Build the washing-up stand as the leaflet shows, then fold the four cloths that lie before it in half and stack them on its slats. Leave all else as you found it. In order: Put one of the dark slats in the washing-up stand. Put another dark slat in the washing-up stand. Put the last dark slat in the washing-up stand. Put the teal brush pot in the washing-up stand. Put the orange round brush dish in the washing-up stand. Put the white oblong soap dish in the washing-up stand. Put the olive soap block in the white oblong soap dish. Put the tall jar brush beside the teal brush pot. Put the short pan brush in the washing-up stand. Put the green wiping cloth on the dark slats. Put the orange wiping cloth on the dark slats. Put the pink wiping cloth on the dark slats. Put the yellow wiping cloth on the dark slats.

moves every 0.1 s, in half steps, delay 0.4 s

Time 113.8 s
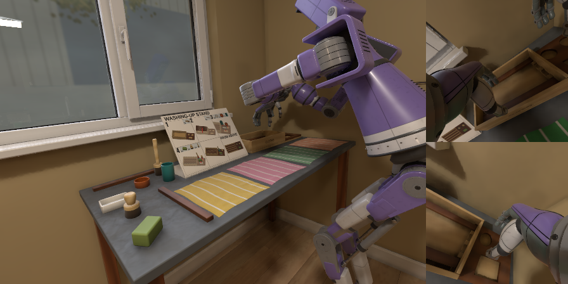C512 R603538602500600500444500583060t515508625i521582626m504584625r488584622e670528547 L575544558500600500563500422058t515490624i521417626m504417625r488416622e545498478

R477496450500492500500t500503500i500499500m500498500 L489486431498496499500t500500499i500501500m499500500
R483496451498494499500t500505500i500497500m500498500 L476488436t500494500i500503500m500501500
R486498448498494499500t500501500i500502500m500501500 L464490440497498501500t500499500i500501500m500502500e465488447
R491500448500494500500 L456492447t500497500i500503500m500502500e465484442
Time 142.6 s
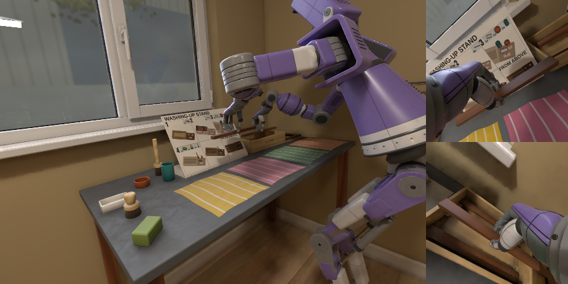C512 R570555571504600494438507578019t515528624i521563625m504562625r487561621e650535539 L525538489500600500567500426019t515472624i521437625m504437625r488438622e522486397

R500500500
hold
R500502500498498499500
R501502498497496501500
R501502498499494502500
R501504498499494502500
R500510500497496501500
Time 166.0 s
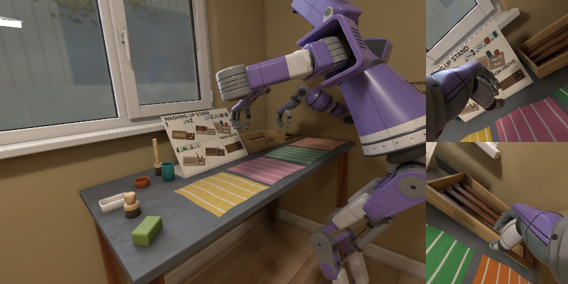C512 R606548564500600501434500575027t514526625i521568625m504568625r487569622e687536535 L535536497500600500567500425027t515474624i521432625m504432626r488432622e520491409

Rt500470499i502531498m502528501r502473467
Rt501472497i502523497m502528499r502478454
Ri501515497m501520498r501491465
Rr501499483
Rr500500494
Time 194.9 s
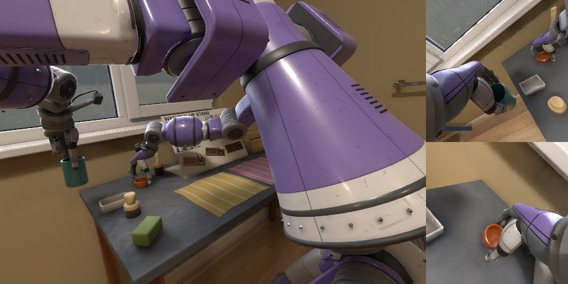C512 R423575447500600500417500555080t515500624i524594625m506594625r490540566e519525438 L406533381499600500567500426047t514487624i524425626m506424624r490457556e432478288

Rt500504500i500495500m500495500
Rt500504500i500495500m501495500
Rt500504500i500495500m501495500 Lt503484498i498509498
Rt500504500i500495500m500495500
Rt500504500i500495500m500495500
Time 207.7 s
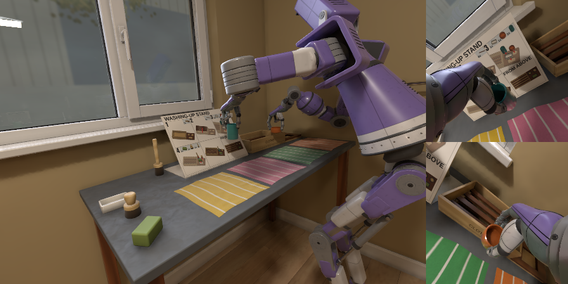C512 R591551556500600500432500573055t515510624i524580625m507581625r490544555e673540537 L522533492499600500568500427047t515487624i524425626m506425624r490457556e523487399

R507498550500504500500
R508498562500506500500
R509498567
R509498565500504500500
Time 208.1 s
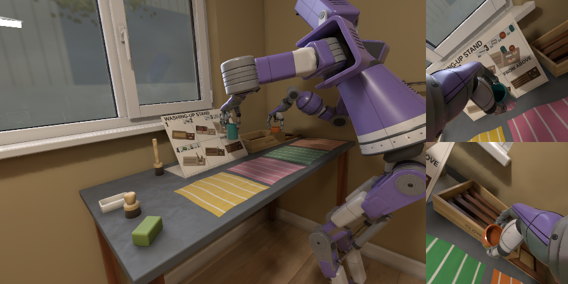C512 R592551560500600500432500574055t515510624i524580625m507581625r490544555e674540538 L522533492499600500568500427047t515487624i524425626m506425624r490457556e523487399

R509496567500506500500
R509496567
R509498565501504502500
R511498567502506501500
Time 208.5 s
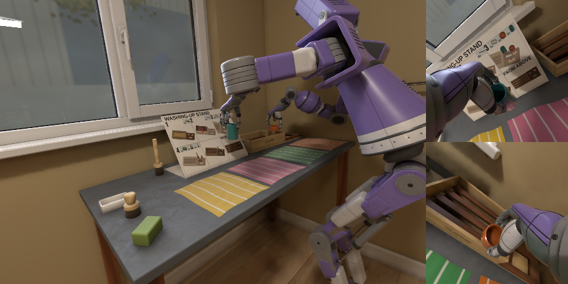C512 R594551573500600500434500575055t515510624i524580625m507581625r490544555e675537541 L522533492499600500568500427047t515487624i524425626m506425624r490457556e523487399

R511498565500506500500
R513500566500506500500
R518502563500506500500
R526504559502506501500
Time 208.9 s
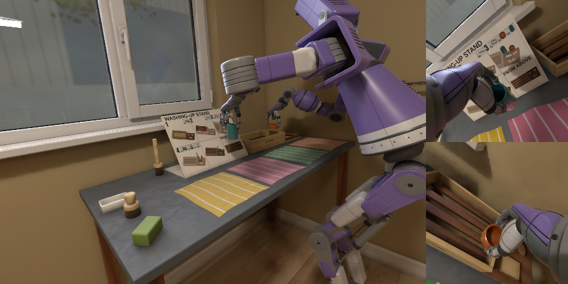C512 R596550588500600500437500578055t515510624i524580625m507581625r490544555e676534545 L522533492499600500568500427047t515487624i524425626m506425624r490457556e523487399

R532508558502508501500
R537512556500510500500
R537512554500510500500
R537512556502508501500
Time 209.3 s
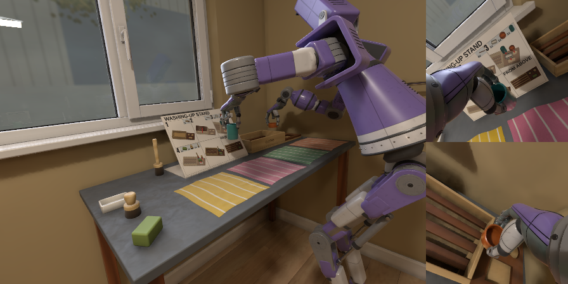C512 R599550602500600500441500581055t515510624i524580625m507581625r490544555e675530549 L522533492499600500568500427047t515487624i524425626m506425624r490457556e523487399

R537510556502508501500
R535510553500510500500
R535512553500510500500
R536514551502508501500
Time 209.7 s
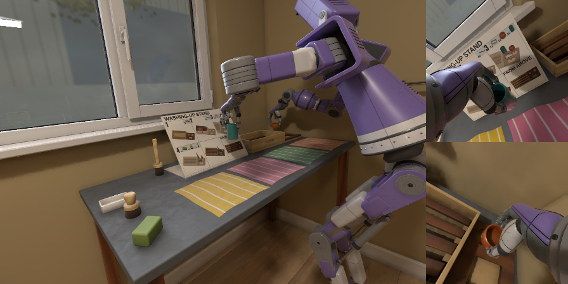C512 R607553614500600500446501584055t515510624i524580625m507581625r490544555e677528550 L522533492499600500568500427047t515487624i524425626m506425624r490457556e523487399

R530524541502506501500
R521534530500506500500
R508540515
R503538505
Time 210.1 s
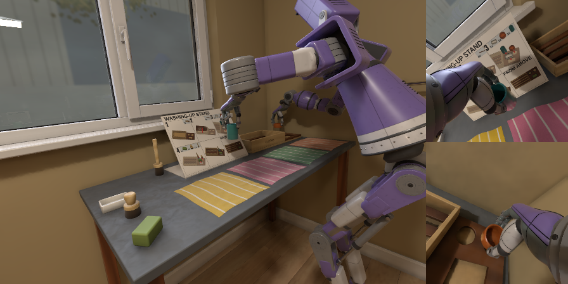C512 R615556625500600499452500588055t515510624i524580625m507581625r490544555e678526552 L522533492499600500568500427047t515487624i524425626m506425624r490457556e523487399

R502530501
R500516500
R498508499
hold
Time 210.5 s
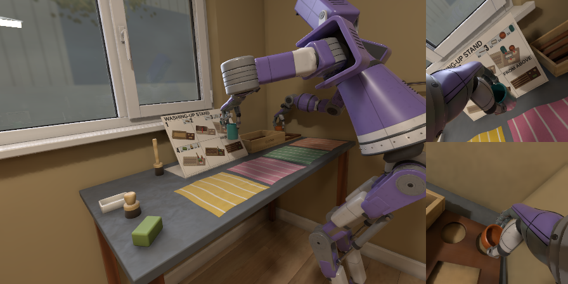C512 R619563631500600499455501589055t515510624i524580625m507581625r490544555e677525553 L522533492499600500568500427047t515487624i524425626m506425624r490457556e523487399

R501500498
hold
hold
R500500500
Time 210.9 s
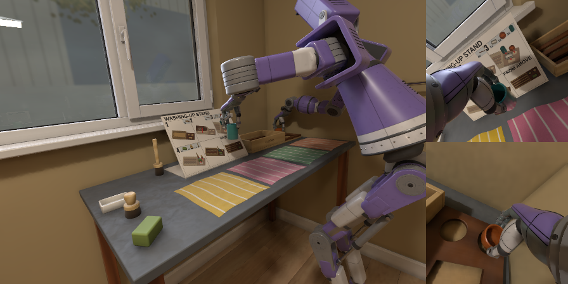C512 R619566631500600500455500589055t515510624i524580625m507581625r490544555e677527552 L522533492499600500568500427047t515487624i524425626m506425624r490457556e523487399

R500502500
R501504498
R502506499
R502508499502500499500
R501510498
R501510498
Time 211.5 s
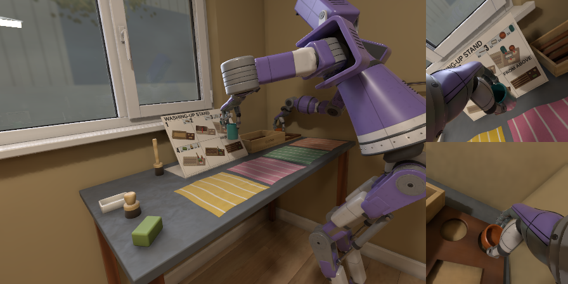C512 R619567631500600500455500589055t515510624i524580625m507581625r490544555e677527552 L522533492499600500568500427047t515487624i524425626m506425624r490457556e523487399

R500510500
R500510500
R500510500
R502510501
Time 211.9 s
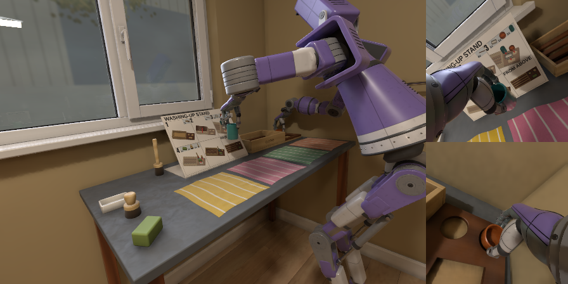C512 R619568630500600501455500589055t515510624i524580625m507581625r490544555e677527551 L522533492499600500568500427047t515487624i524425626m506425624r490457556e523487399

R502508501
R500504500
R500504500
hold
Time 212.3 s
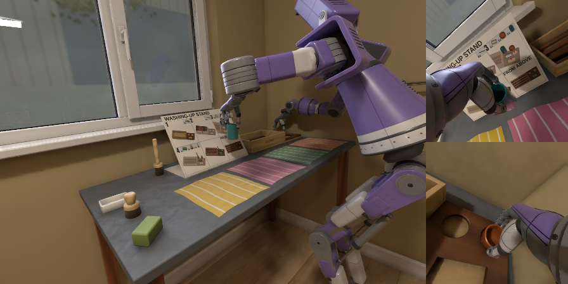C512 R619571630500600501455500589055t515510624i524580625m507581625r490544555e677528550 L522533492499600500568500427047t515487624i524425626m506425624r490457556e523487399

hold
Rt501508500i499496500m500497500
Rt500501500i500500501m500499500
Rt500499500i500501500m500501500
Rt500499500i500502500m500502500
Rt500498500i500503500m500503500
Rt500497500i500503500m500503500
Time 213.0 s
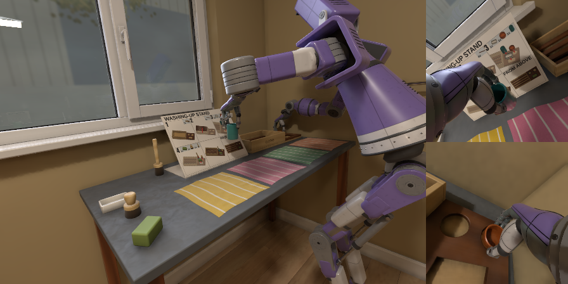C512 R619571631500600501455500589055t515510624i524580625m507581625r490544555e677528550 L522533491499600500568500427047t515487624i524425626m506425624r490457556e523487399

Rt500492500i500511500m500510500r500498504
Rt500491500i500512500r500499505
Rt500492499i500511499m500507500r500499505
Rt500498500i500504499m500505500r500499506
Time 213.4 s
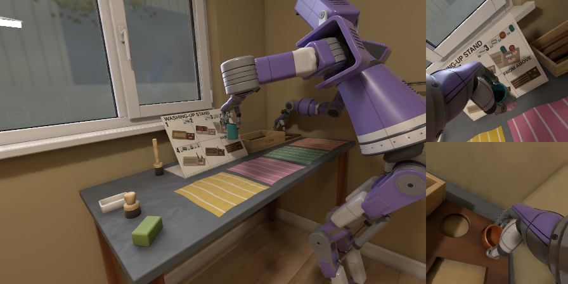C512 R619571631500600501455499589059t515508624i524582625m507583625r490544555e677528550 L522533491499600500568500427047t515487624i524425626m506425624r490457556e523487399

R500502500t500502500i500501500m500502500r500498506
Rt500509501i500495501m500497500r500499503
R500500500t501514501i500492501m500494500r500500498
Rt501515501i500492501m500493500
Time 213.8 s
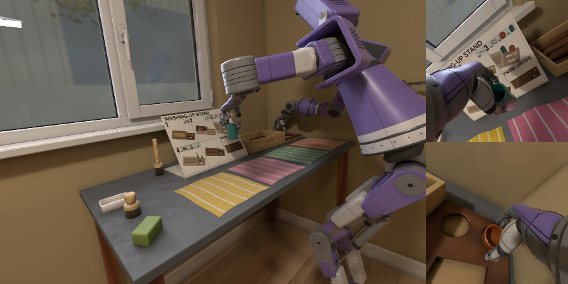C512 R619571631500600501455499589078t515499624i524594625m507590625r490542560e677528550 L522533491499600500568500427047t515487624i524425626m506425624r490457556e523487399

R500500500t501511500i500495500m500497500r500500497
Rt500493499i500503499m500505500r500499503
R499500502t499489499
Rt499488499
